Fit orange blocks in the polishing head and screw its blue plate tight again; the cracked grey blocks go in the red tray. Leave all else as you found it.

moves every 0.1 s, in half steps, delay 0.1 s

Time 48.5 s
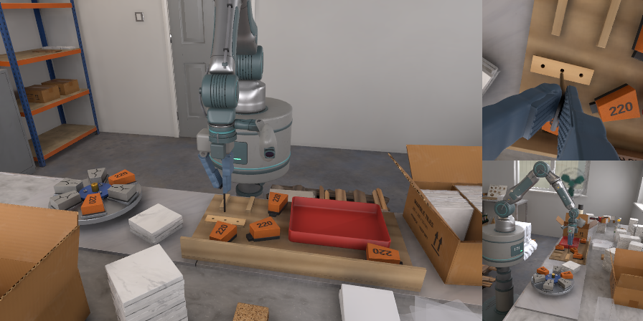C525 R489610440501600502597500476004e496474503

R448434515498528499500
R426444522500552500500
R409464523500574500500
R405484524500588500500
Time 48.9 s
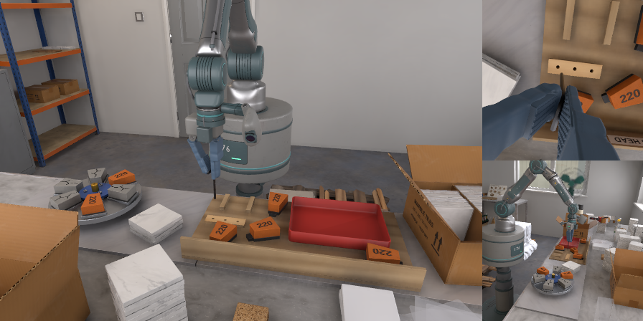C525 R478599443502600502589499453004e490468510

R405496524499596502500
R404498526499596502500
R404498526499596504500
R404498526499596504500
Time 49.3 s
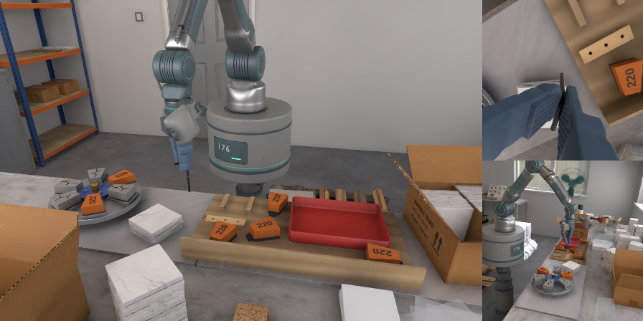C525 R459598448502600501541500409004e481468513

R404498526501596502500
R404498526499596502500
R404498526499596502500
R407496525499596504500
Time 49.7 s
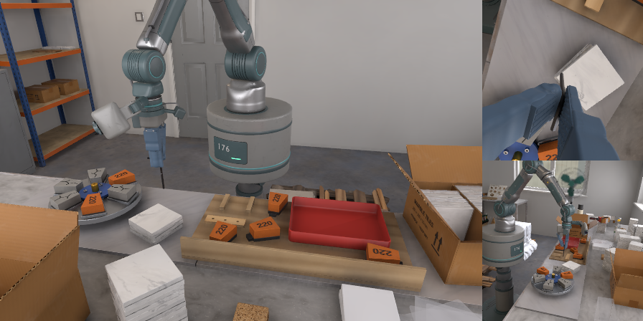C525 R440599453502600500475500403004e472470516

R406498527501596502500
R407498525501596502500
R404498526499596502500
R405496524499596504500
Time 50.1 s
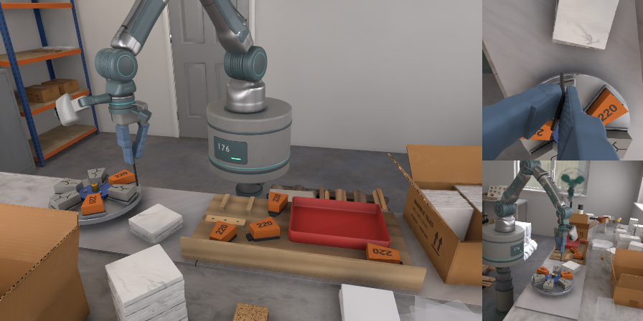C525 R421598458501600500420500440004e463472517

R406498527499596502500
R411496524501592502500
R426498522501576502500
R446496515499556502500
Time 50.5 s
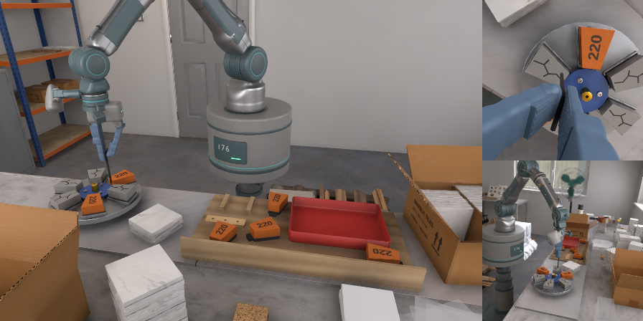C525 R402598463499600500400499501004e455477519

R473498509499532502500
R491496504
hold
hold
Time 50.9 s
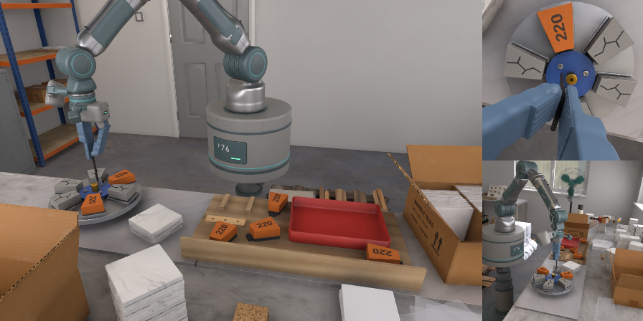C525 R397599464499600500402499520004e453478519

hold
hold
R506496500
hold
hold
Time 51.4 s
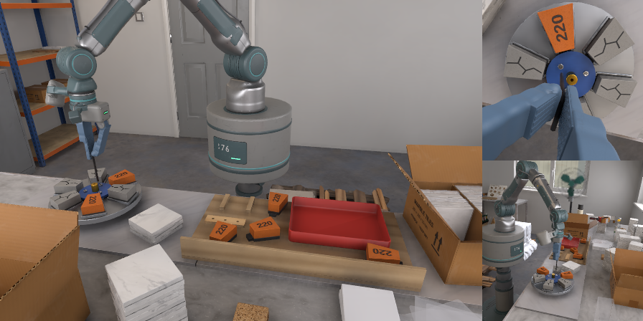C525 R397598464498600500402498520004e453478519

hold
R503522495
R504544491
R504546493
R502524501
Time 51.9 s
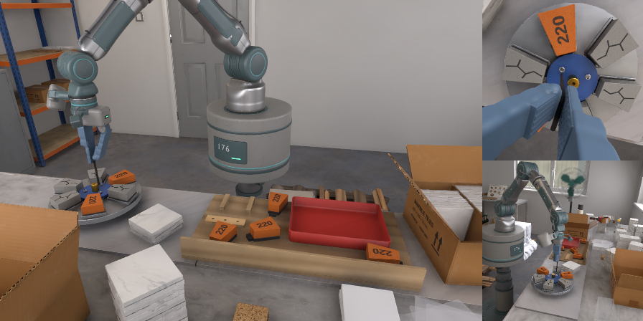C525 R398604463499600500402499520004e451481516

R503508505
R503506505
R501508502
R502508501
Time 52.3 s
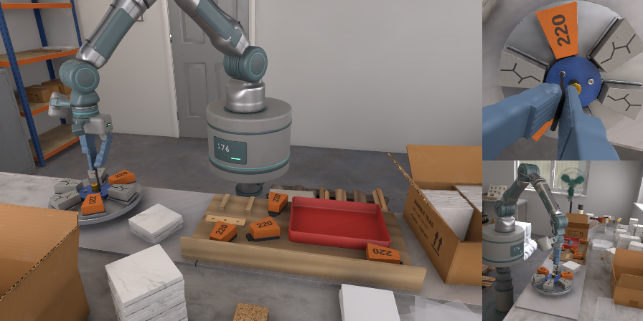C525 R398607463498600500402498520004e451481516

hold
hold
R502502501500472500500
R500502500500442500500
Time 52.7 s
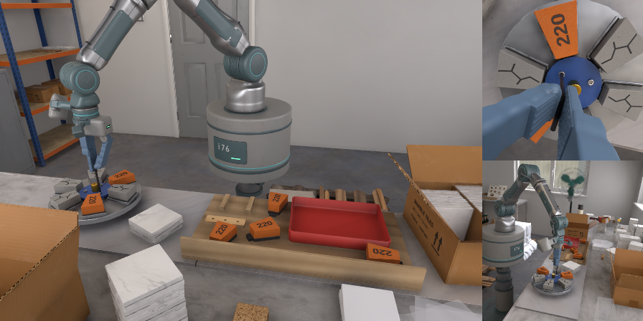C525 R397608463498600500402498519004e450482516

R498502499500410500500
R497502497500392500500
R497500495502382501500
R499500496501380502500
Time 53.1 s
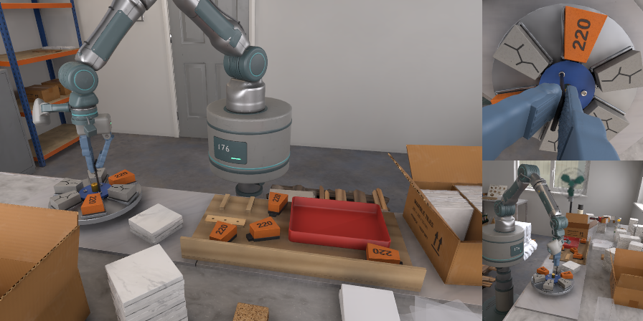C525 R396608463499600499410499457004e449483516

R502500494499380502500
R501500496500380500500
R502500494500380500500
R503500495500378500500
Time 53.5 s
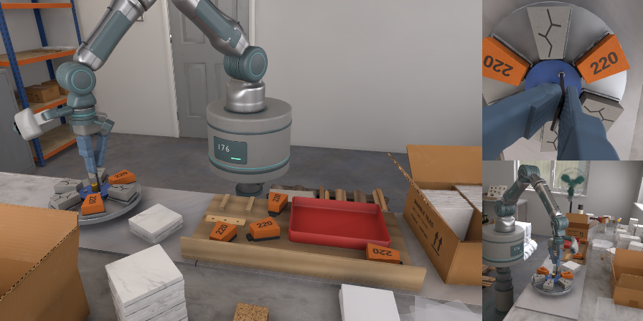C525 R396608462499600499461499408004e449483515

R505500495500378500500
R507500496500378500500
R507500496500380500500
R509500496500380500500
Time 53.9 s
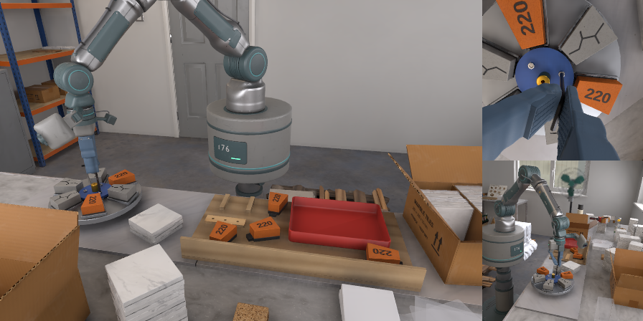C525 R397608460501600499551498414004e449484515

R509500498500380500500
R511500499500378500500
R510500501502378501500
R510500503502380501500
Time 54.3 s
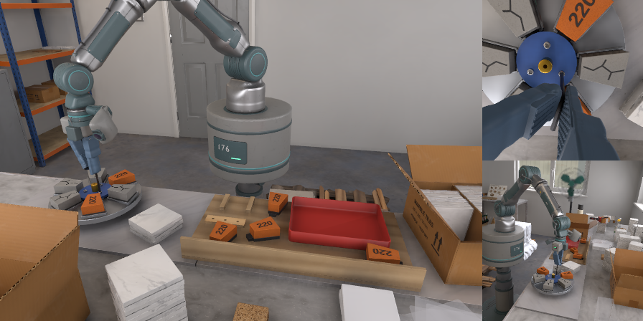C525 R398608460502600500598498480004e449484514

R509500504500380500500
R509500506500380500500
R506500508502380501500
R506500508502380501500
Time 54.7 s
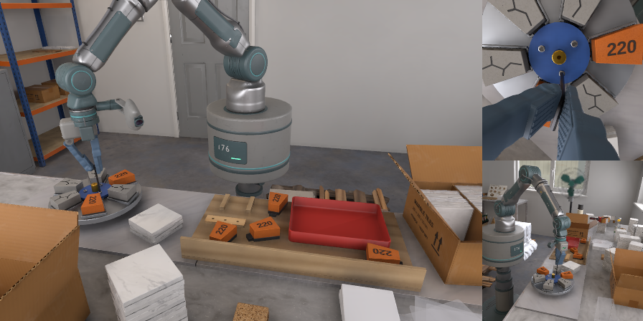C525 R399608460501600501581498559004e450483514

R504500507502378501500
R504500509502378501500
R502500509501380502500
R500500508501388502500
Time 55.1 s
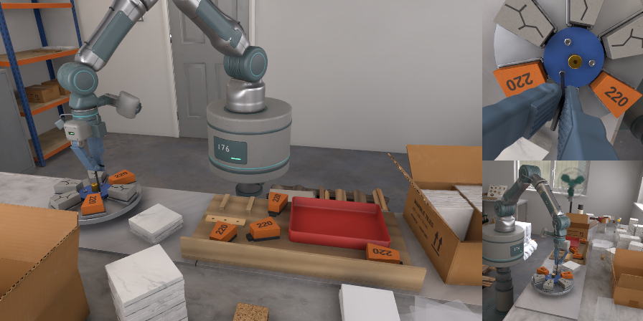C525 R399608462501600502521498598004e451483514

R501500504499426502500
R501500502500468500500
hold
R502500501
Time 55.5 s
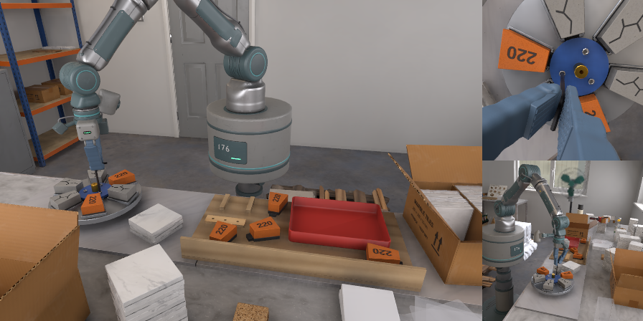C525 R399608463500600502468498595004e451482515

hold
R502496501
R502488501
R502480499499526502500
R505474497499572502500
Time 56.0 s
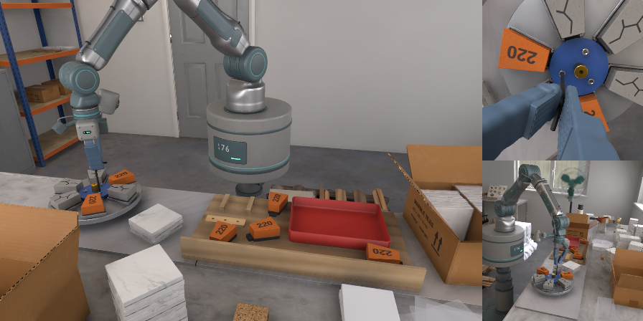C525 R399606462499600502473498596004e451482515

R505476495500608500500
R503480495499622498500
R501482496499624498500
R498484501498626499500
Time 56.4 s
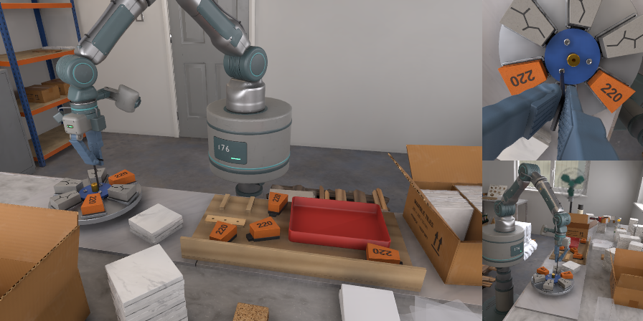C525 R399602461501600502550498587004e452481516

R495486505498626499500
R494490509498624499500
R491494510498624499500
R490496514498624499500
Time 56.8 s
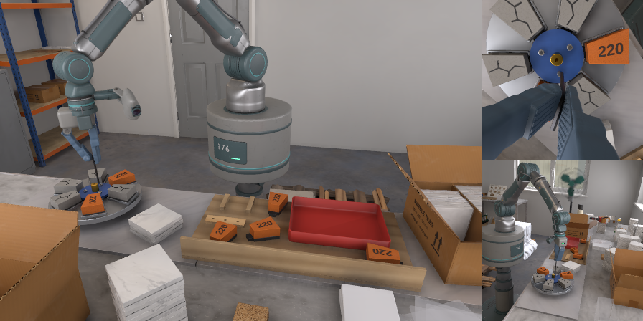C525 R398601463502600501598498518004e451480517

R489496518498626499500
R489496520498624499500
R488498522500624500500
R490498522500624500500
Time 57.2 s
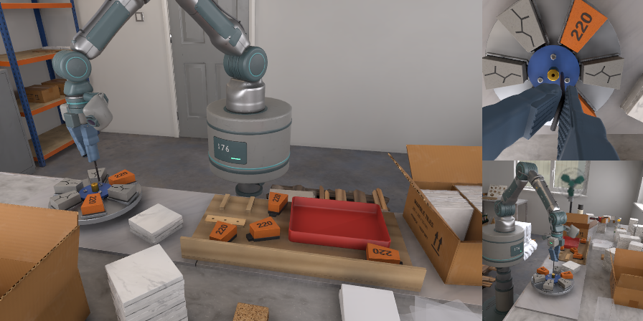C525 R395601466502600499577497436004e450479520

R490498522499626502500
R492498523499626502500
R494498523499626502500
R496500522500624500500
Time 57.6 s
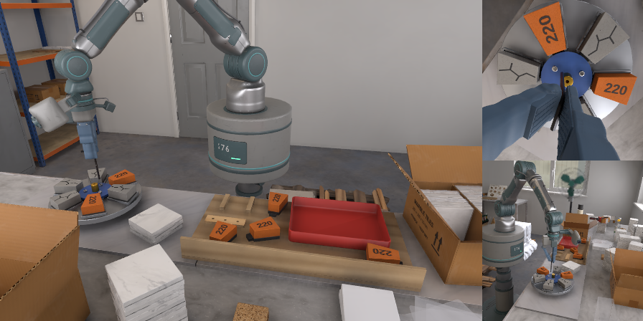C525 R393601470501600498511498401004e449478522

R497498518499624502500
R502498517500624500500
R505498514500626500500
R506498510500626500500
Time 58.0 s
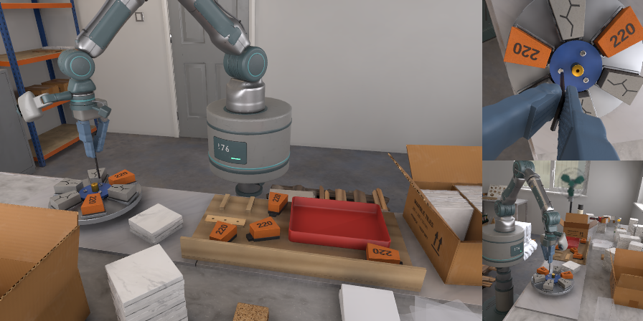C525 R392601474499600498432498427004e450477523

R507500506500626500500
R509500504500624500500
R510500503500598500500
R506498502502554501500
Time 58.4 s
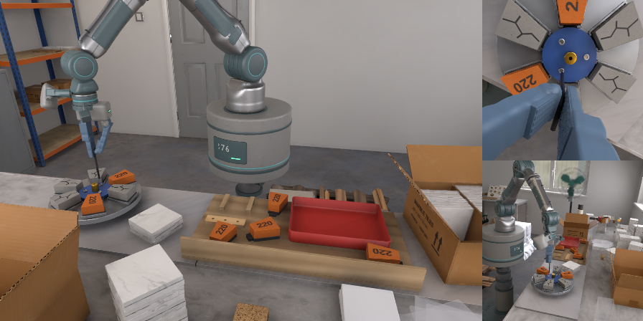C525 R393602475498600500401498511004e450476524

hold
hold
hold
R504510499
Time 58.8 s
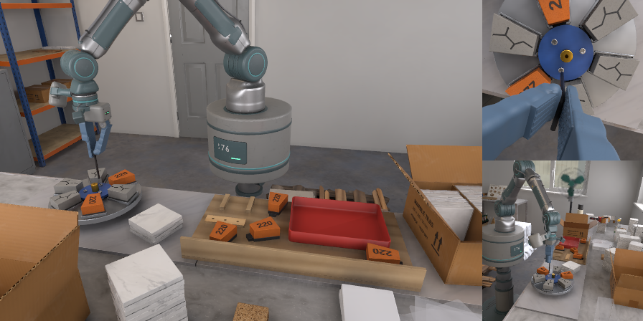C525 R393602475498600501402498518004e450477523

R504520499501498498500
R504524499
R501514502
R503510505
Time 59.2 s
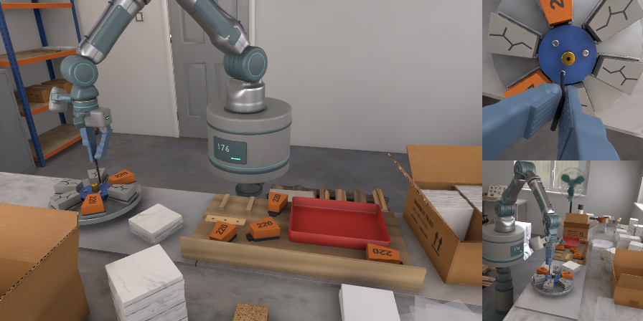C525 R394606474499600501402499517004e449478522

R503506505
R501506502
R502506501
hold
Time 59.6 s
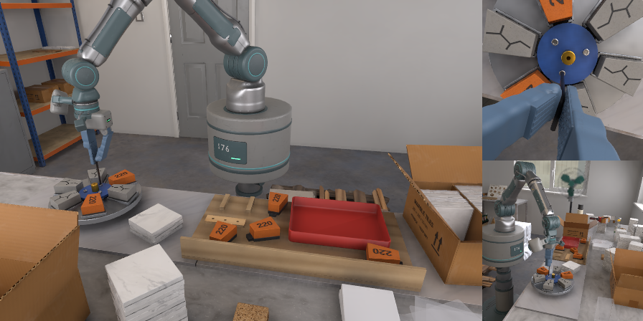C525 R393608475499600501402499517004e448479521

R504502501
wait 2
R502502501502474501500
R500502500502444501500
R499502498502412501500
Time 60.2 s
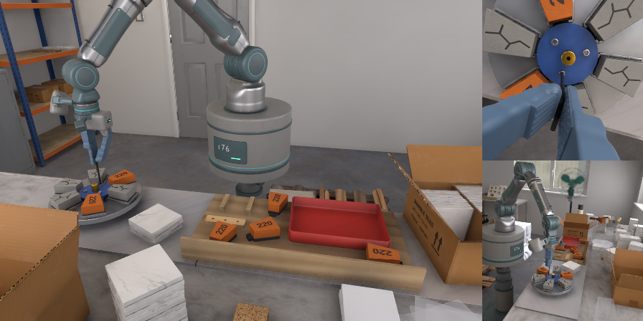C525 R393608475498600501400498506004e448480521

R497502497500392500500
R497502497500382500500
R499502496500380500500
R502502494499378502500
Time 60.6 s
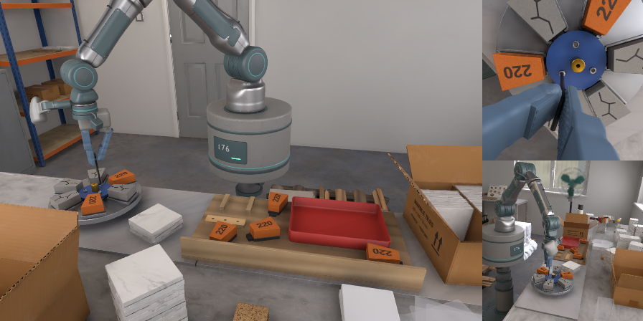C525 R392608474499600500421499438004e447480521

R502502494499378502500
R503502495500380500500
R503502495500380500500
R506500493500380500500
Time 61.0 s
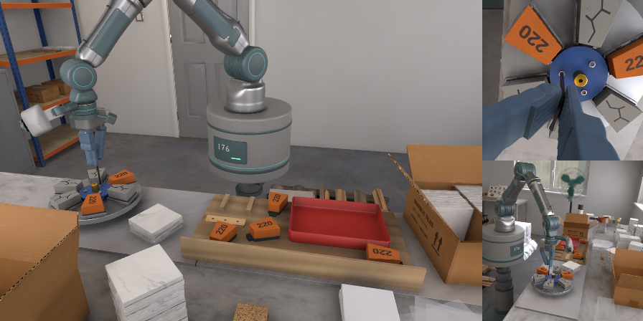C525 R392608473499600499493499400004e447480521

R507500496500378500500
R507500496500378500500
R509500498500378500500
R509500498500380500500
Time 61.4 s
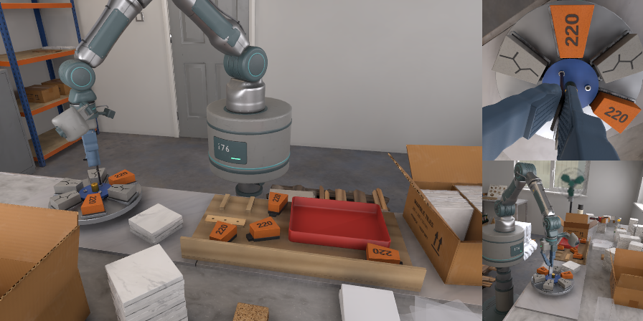C525 R393608471501600498569498428004e447481521

R511500499502380501500
R510500501502380501500
R510500503500380500500
R509500504500380500500
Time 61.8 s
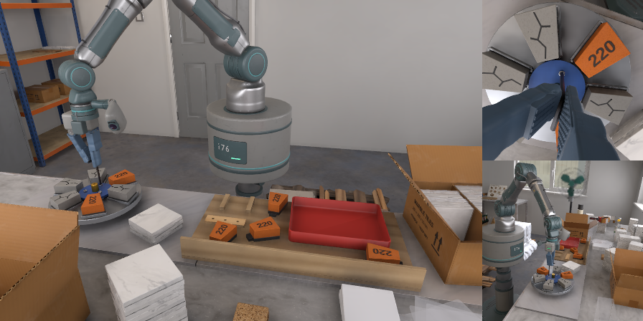C525 R394608471502600499600498502004e448481520

R509500506500378500500
R509500506502378501500
R506500508502380501500
R504500507502380501500
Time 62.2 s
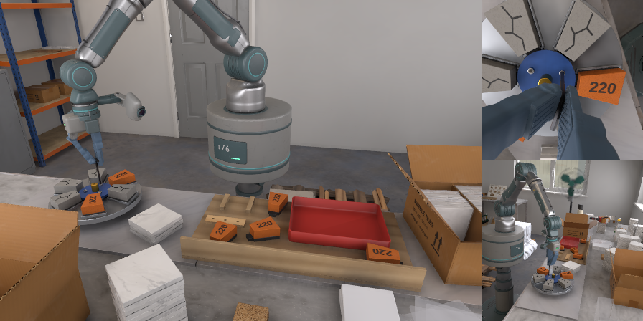C525 R395608472502600500573498569004e448480520

R504500509500380500500
R502500509499378502500
R500500508501386502500
R501500504501426502500
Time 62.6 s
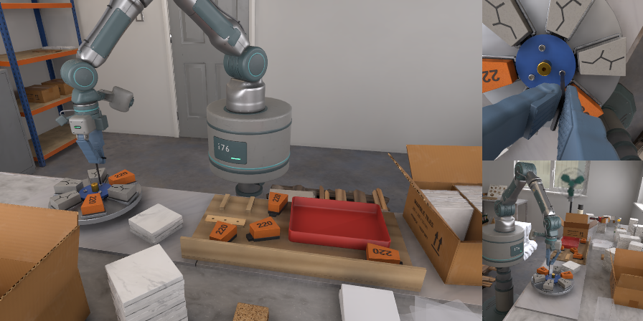C525 R395608474501600501488499599004e448480521

R501500502502468501500
hold
hold
R502492501
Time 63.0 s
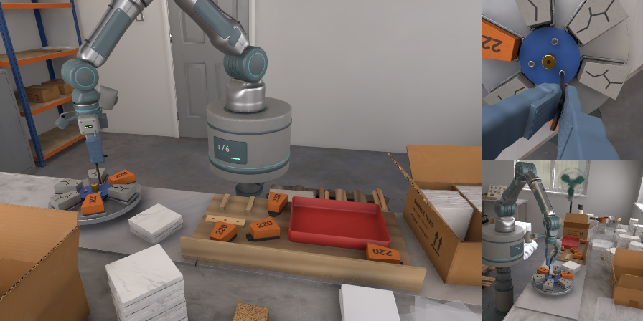C525 R395608474501600502466498594004e448480521

R502484501500508500500
R502476499498550499500
R505474495498594501500
R506478493500620500500
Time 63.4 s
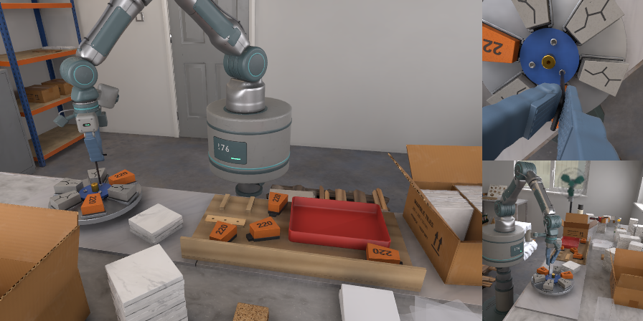C525 R395605474501600502487498599004e449478522

R503480490501624498500
R497482489499624498500
R493484488498626499500
R491488487498626499500
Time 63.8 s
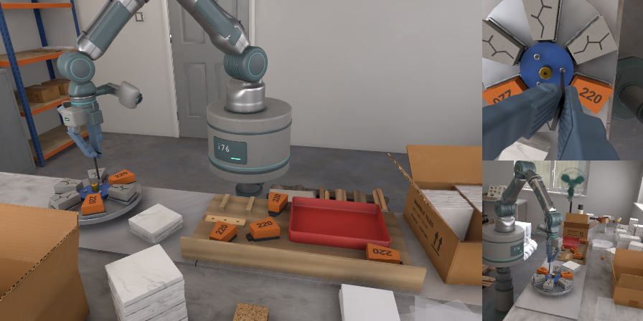C525 R395602472502600501558498582004e450478522

R490492485498626499500
R487496486498624499500
R483498485498624501500
R483498485498626501500
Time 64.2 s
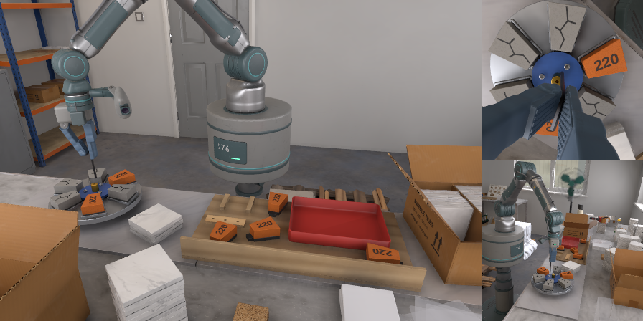C525 R392601469502600499600498497004e448480521

R483498485498626499500
R483496487498626499500
R484498490500624500500
R486498492499626502500
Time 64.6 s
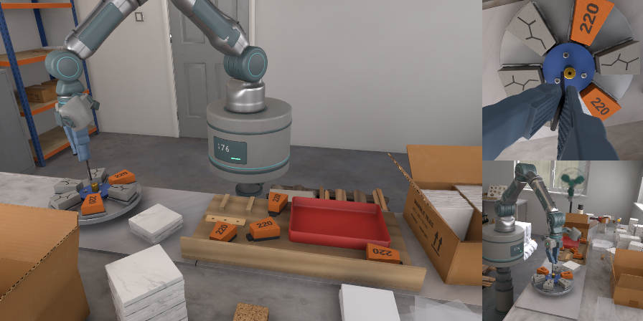C525 R388601466501600498570498429004e447482520

R489498493499626502500
R491498496499626502500
R492498498500624500500
R498500501500624500500
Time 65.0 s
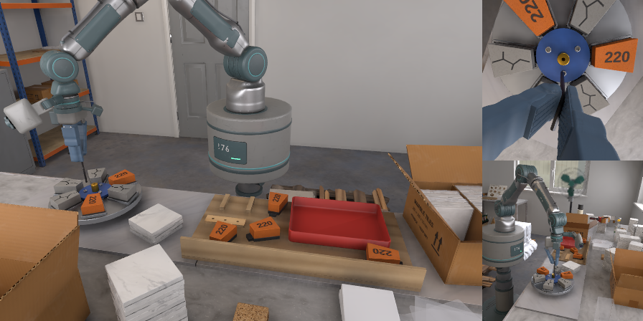C525 R385601464499600499479498402004e445484518

R499498504499626502500
R505498505499626502500
R507498506499626502500
R509498504500626500500
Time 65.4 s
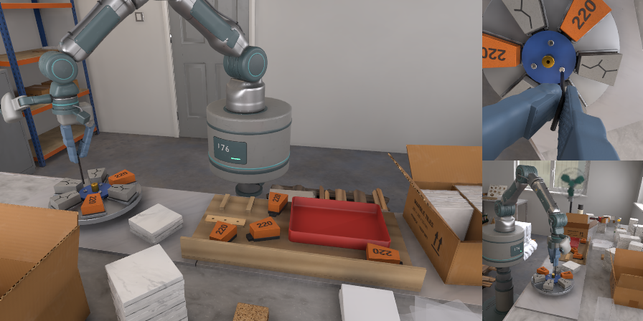C525 R385601465498600500412498453004e446484518

R509498504500618500500
R508498502502576499500
R506498502502532499500
R502498501
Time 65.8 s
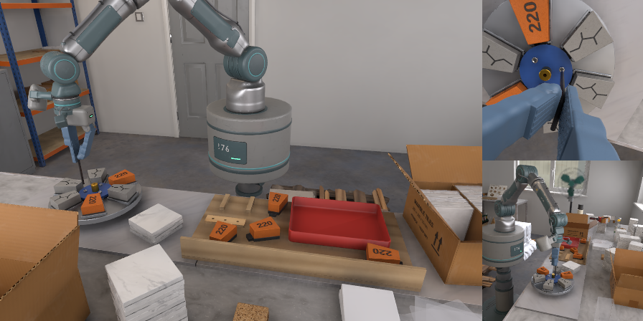C525 R386601466498600502401498515004e446484518

hold
hold
hold
R502510499
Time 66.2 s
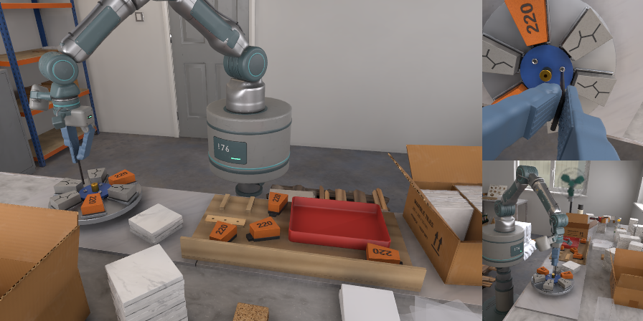C525 R386602465499600503402498518004e446484518

R502522499
R504524499
R503516503
R503508505
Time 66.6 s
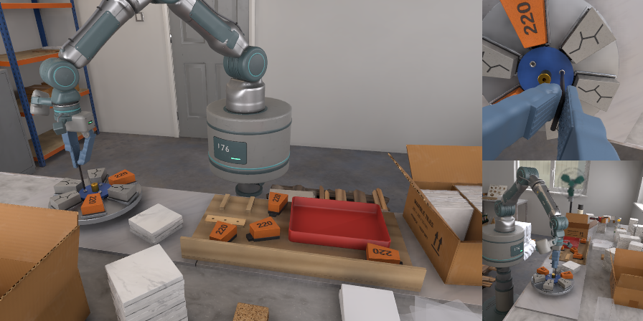C525 R386606465499600503402498518004e445486516

R501506504
R501506502
R504508501
R504504501
